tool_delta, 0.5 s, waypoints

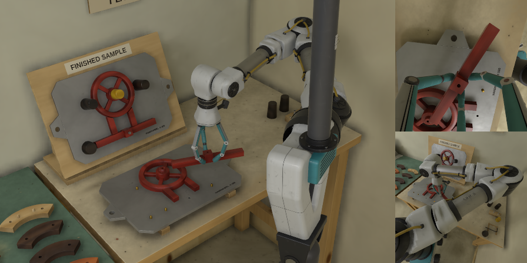R 13 1054 1436, 0 100 0, 26 0 -97, 29, tips 0 -22 199, 18 11 199, -17 10 199. Base. Camera 1141, -1 55 83, 100 2 0

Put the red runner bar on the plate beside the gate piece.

R421606505500499456486t500511497i493491497m507491497 B500500500
